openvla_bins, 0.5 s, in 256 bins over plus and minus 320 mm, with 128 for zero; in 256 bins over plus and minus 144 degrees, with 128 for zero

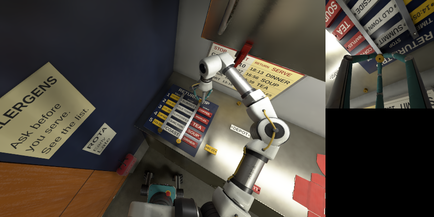R 247 -50 865, 11 51 85, 14 -86 49, 23, tips 0 -18 199, 16 9 199, -15 9 199. Base. Camera 817, 0 -45 -89

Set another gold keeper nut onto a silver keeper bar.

128 130 132 128 128 128 12 128 128 128 128 128 128 128 128 128 128 128 128
